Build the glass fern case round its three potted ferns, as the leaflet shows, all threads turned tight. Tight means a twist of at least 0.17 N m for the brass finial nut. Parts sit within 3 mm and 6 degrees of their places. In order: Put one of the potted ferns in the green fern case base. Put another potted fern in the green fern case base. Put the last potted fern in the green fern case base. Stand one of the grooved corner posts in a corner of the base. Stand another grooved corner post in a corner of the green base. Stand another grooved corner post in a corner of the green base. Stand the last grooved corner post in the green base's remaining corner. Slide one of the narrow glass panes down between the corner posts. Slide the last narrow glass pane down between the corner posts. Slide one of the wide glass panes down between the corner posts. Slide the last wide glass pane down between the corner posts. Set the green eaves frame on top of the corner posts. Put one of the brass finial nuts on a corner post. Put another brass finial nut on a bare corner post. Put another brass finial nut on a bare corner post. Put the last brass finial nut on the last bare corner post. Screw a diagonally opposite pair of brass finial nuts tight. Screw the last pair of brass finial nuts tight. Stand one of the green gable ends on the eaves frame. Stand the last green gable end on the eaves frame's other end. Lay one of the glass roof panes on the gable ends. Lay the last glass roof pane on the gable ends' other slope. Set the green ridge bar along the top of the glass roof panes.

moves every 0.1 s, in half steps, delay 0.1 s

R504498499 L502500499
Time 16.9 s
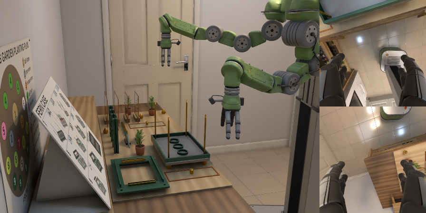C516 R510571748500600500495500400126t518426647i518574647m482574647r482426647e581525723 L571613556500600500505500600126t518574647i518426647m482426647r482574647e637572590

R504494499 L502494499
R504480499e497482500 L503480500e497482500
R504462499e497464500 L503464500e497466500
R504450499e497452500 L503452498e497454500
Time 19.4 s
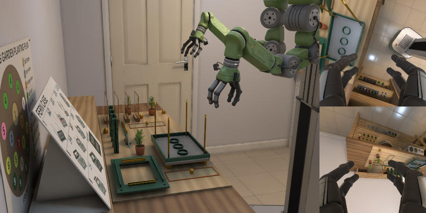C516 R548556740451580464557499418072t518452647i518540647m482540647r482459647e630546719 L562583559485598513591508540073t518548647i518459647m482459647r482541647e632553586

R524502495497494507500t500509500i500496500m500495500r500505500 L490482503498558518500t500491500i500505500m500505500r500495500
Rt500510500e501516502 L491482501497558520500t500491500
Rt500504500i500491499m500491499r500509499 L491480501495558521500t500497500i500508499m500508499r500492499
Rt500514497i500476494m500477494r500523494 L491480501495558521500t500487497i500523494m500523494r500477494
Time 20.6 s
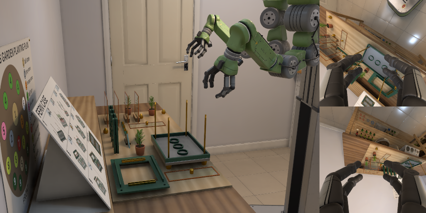C516 R552557740449577461561500420052t518466647i518534646m482534646r482466646e632549719 L554572561468590530548543423052t518534647i518467646m482467646r482534646e629553581

L491480501486554529500e497496495
L491480501486554529500
L491480501484552529500
L490480503482552530500e493502490
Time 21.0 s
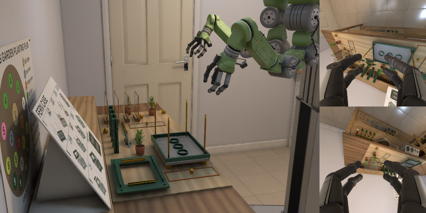C516 R552557740449577461561500420052t518466647i518534646m482534646r482466646e632548718 L551568562462586535503539408052t518534647i518467646m482467646r482534646e628553580

L488476504483552532500e494496492
L488476504483550532500e494498492
L486474505482548533500e491498491
L486472505480548534500e491494491
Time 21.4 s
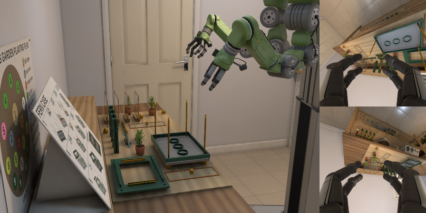C516 R552557740449577461561500420052t518466647i518534646m482534646r482466646e632548718 L548563562458582539465525410052t518534647i518467646m482467646r482534646e627552578

L485472503482542530500e491494491
L488476504486534525500e489494491
L492484503492522516500e493496493
L498490501496508508500e498498497
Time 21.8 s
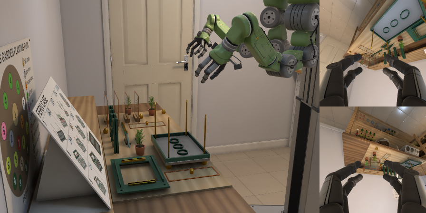C516 R552557740449577461561500420052t518466647i518534646m482534646r482466646e632548718 L544557564453577543434502425052t518534647i518467646m482467646r482534646e624550576

Le500500500
hold
hold
hold
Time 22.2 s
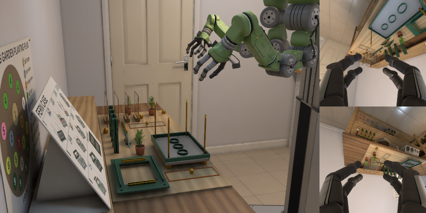C516 R552557740449577461561500420052t518466647i518534646m482534646r482466646e632548718 L544557564452577543432500426052t518534647i518467646m482467646r482534646e625550577

hold
R504498499 L504500499
hold
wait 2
B502501504
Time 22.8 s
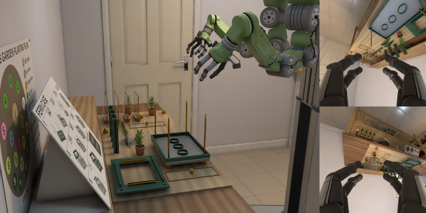C516 R552557740449577461561500420052t518466647i518534646m482534646r482466646e632548718 L544557564452577543432500426052t518534647i518467646m482467646r482534646e625551577

B509504514
B517509529
B525514542
B532518554
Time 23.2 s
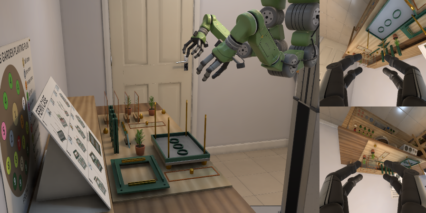C516 R543556731451576458565500424052t518466647i518534646m482534646r482466646e625548715 L546556555449576540437499422052t518534647i518467646m482467646r482534646e624551573

B538521563
B541523569
B543524573
B542524574
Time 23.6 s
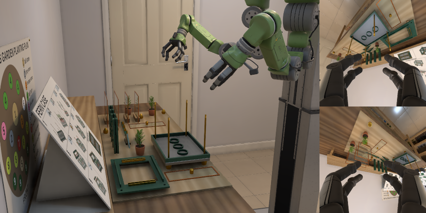C516 R507557688462577448580500441052t518466647i518534646m482534646r482466646e590548690 L548557517442577528456500410052t518534647i518467646m482467646r482534646e623551552

B541524571
B538522565
B533519557
B527515547
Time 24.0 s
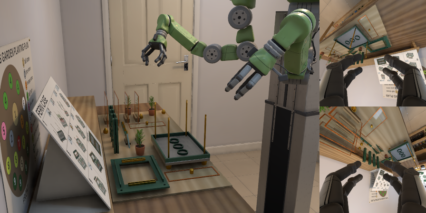C516 R486557644473577442591500458052t518466647i518534646m482534646r482466646e567548663 L560557485438577516474500403052t518534647i518467646m482467646r482534646e626550535

B520510534
R504498509498500501500 B512506519
hold
hold
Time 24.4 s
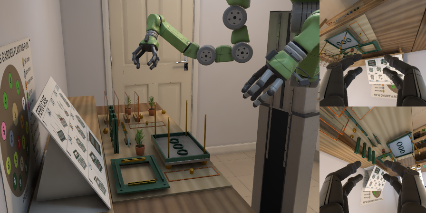C516 R480557628477577440593500464052t518466647i518534646m482534646r482466646e560548653 L565557474437576512481500402052t518534647i518467646m482467646r482534646e628550529

hold
hold
hold
hold
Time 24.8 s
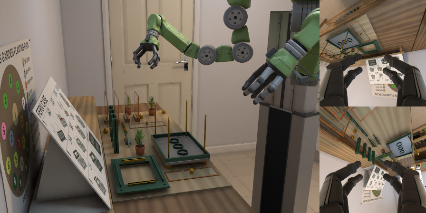C516 R481556630476576440593500464052t518466647i518534646m482534646r482466646e560548653 L566556476437577512481499402052t518534647i518467646m482467646r482534646e627550529

hold
hold
hold
hold
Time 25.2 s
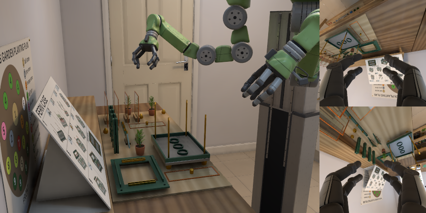C516 R480557629477577440593500464052t518466647i518534646m482534646r482466646e560548653 L565557475437577512481500402052t518534647i518467646m482467646r482534646e627550529

hold
hold
hold
hold
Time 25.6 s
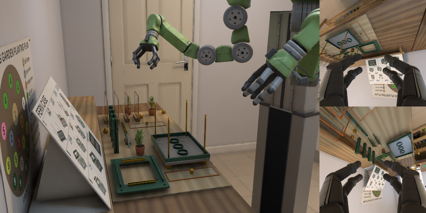C516 R480557630477577440593500464052t518466647i518534646m482534646r482466646e560548653 L565557475437577512481500402052t518534647i518467646m482467646r482534646e627551529

hold
hold
R505514521504500499500e500506503
R507532541510500497500e502508506
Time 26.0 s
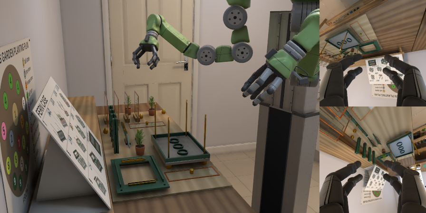C516 R481558631477577441593500464052t518466647i518534646m482534646r482466646e560549654 L565557475437577512481500402052t518534647i518467646m482467646r482534646e627551529

R510548562517498496500e503504510
R510560576524496493500e501498512
R512568582529496489500e500494507 Le500500500
R511568585535498487500
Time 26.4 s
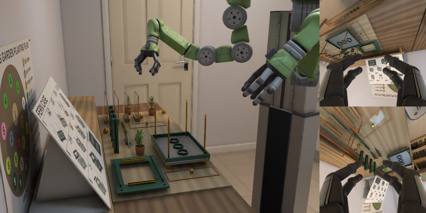C516 R483571647482587454594501466052t518466647i518534646m482534646r482466646e561549656 L565557475437577512481500402052t518534647i518467646m482467646r482534646e627550529

R511568585538496488500
R512568582538496488500
R512568582538496488500
R510568584536496489500
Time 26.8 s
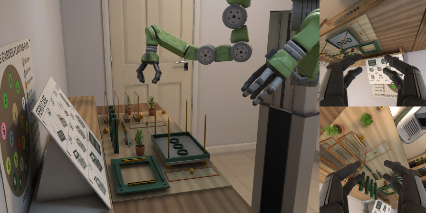C516 R485586665492597478595501469052t518466647i518534646m482534646r482466646e560548657 L565557475437577512481500402052t518534647i518467646m482467646r482534646e627550529

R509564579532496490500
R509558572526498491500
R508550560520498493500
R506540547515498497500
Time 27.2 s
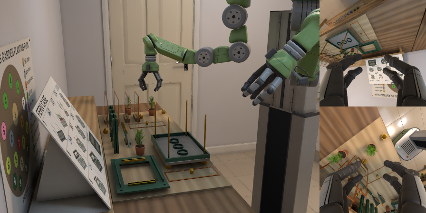C516 R487599681500600496596499471052t518466647i518534646m482534646r482466646e558552658 L565557476437577512481500402052t518534647i518467646m482467646r482534646e627550529

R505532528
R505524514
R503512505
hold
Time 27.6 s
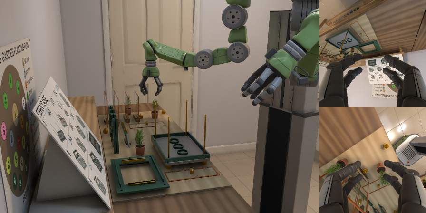C516 R488605685500600500596500472052t518466647i518534646m482534646r482466646e559554659 L565557476437577512481500402052t518534647i518467646m482467646r482534646e627550529

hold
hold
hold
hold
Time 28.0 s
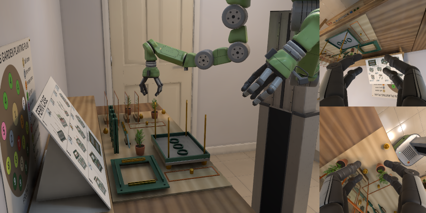C516 R487605685500600500596500472052t518466647i518534646m482534646r482466646e559554659 L565557475437577512481500402052t518534647i518467646m482467646r482534646e627550529

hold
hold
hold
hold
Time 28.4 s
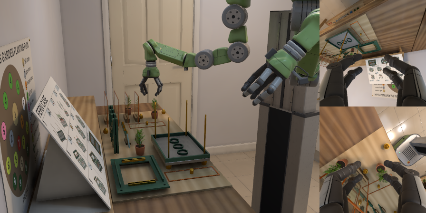C516 R487605685500600500596500472052t518466647i518534646m482534646r482466646e559554659 L565557475437577512481500402052t518534647i518467646m482467646r482534646e627550529

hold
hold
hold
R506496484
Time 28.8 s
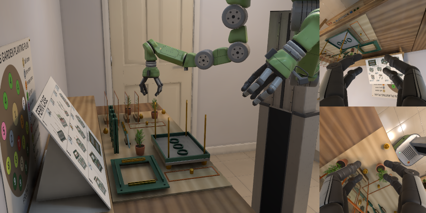C516 R487605685500600500596500472052t518466647i518534646m482534646r482466646e559554659 L565557475437577512481500402052t518534647i518467646m482467646r482534646e627550529

R513494466
R516492454
R517490448
R515492452
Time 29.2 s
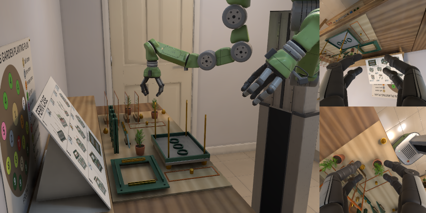C516 R490603676500600500596501472052t518466647i518534646m482534646r482466646e563555655 L565557476437577512481500402052t518534647i518467646m482467646r482534646e627550529

R512496462
R508506477499502498500
R506512491
R502510499500500500500
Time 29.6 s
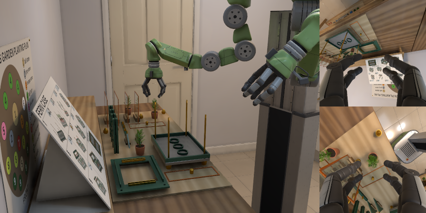C516 R492604670500600500596500471052t518466647i518534646m482534646r482466646e565556653 L565557475437577512481500402052t518534647i518467646m482467646r482534646e627550529

hold
hold
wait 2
R502518503
R502540506
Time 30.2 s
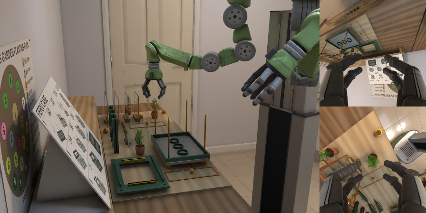C516 R492605670500600500596500471052t518466647i518534646m482534646r482466646e566557653 L565557475437577512481500402052t518534647i518467646m482467646r482534646e627550529

R503550508
R502554506
R502556503
R503554500
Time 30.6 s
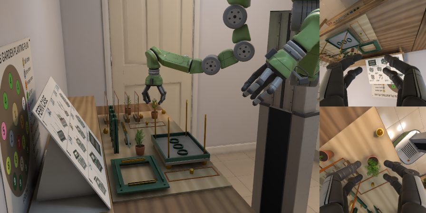C516 R492617671500600500596500471052t518466647i518534646m482534646r482466646e566562653 L565557475437577512481500402052t518534647i518467646m482467646r482534646e627550529

R503550500
R503546500
R501536502
R501524502
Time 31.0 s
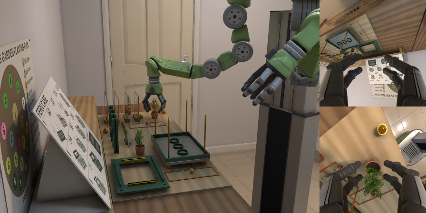C516 R492627671500600500596500471052t518466647i518534646m482534646r482466646e566566653 L565557475437577512481500402052t518534647i518467646m482467646r482534646e627550529

R503512500
hold
hold
Rt500503500i500498500m500498500r500502500
